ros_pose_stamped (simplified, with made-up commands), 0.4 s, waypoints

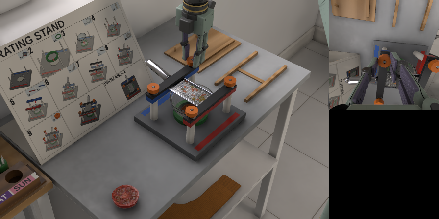R 615 192 145, 0 0 -100, -92 -39 0, 29. Base. Camera -204 772 882, 63 -38 -68, -51 -86 0
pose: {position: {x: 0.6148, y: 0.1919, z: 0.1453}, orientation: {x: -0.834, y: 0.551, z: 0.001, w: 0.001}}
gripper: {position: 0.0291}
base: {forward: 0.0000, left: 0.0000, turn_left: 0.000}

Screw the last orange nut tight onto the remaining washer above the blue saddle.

pose: {position: {x: 0.6140, y: 0.1913, z: 0.1456}, orientation: {x: -0.989, y: 0.148, z: 0.001, w: 0.000}}
gripper: {position: 0.0403}
base: {forward: 0.0001, left: -0.0001, turn_left: 0.000}
